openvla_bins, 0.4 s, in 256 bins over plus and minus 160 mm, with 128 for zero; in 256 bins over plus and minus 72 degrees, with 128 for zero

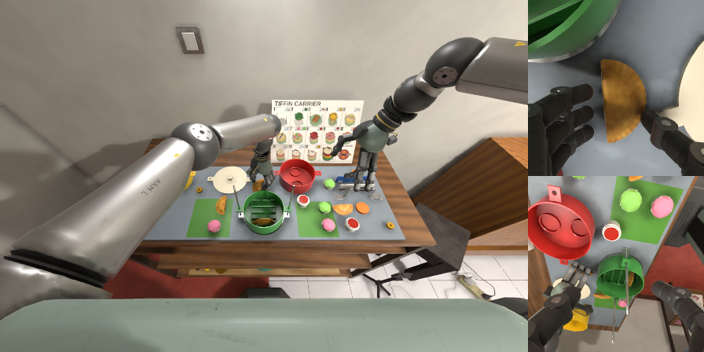R 243 -41 558, -38 59 71, 25 80 -54, 70, tips 0 -45 145, 23 102 129, 0 43 147, -23 103 129. L -17 29 817, -5 69 72, -90 -35 26, 46, tips 0 34 144, 23 -30 146, 0 -30 147, -23 -29 146. Base. Head 0 52. Camera 699, 0 -61 -79

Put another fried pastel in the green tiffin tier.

128 128 128 128 128 128 140 128 128 128 128 128 128 128 128 128 128 128 128 128 117 115 128 128 128 90 128 128 128 128 128 128 128 128 128 128 128 128 128 128 128 128 128
